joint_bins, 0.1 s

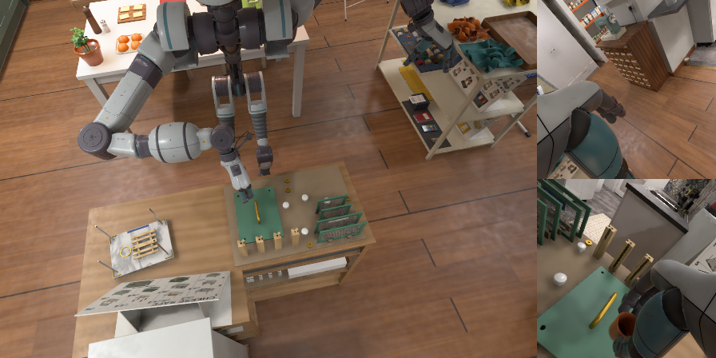R joints 89 41 -88 131 33 -83 78, 562 -13 125, 0 0 -100, 97 22 0, 32, tips 21 30 153, 33 83 155, 9 83 155. L joints 88 136 -63 128 74 -72 69, 267 739 409, 0 1 -100, -38 -92 -1, 119, tips 22 14 152, 30 -130 154, 6 -130 154. Torso joints 489. Base. Camera 1173 57 1210, -52 3 -86, 12 99 -4

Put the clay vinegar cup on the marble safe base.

131 140 130 129 133 135 123 39 128 128 128 128 128 128 128 128 128 128 128 129 128 128 128 128 255 128 128 128 128 128 128 128 128 128 127 128 128 128
